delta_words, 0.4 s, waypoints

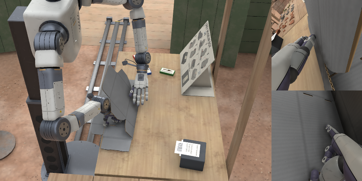R -129 1340 1259, -12 99 -10, 71 15 69, 61, tips 15 21 106, 29 149 90, 6 44 75, -10 40 66, -21 39 60. L 18 1305 1432, 0 99 -15, 11 15 98, 28, tips 53 -105 74, 27 -143 97, 5 -154 102, -18 -145 98, -39 -123 85. Base. Camera 2134, 0 66 75, 100 0 0

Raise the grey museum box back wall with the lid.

R left 1 down 11 near 4 tipnear 1 cw 1 close 3t501498501i489492511m500500500r500500500l501500500 L right 46 up 8 away 4 tipnear 1 ccw 2 tipright 4 open 4t507503501i500500500m500500500r500501499l500500501 B500500500
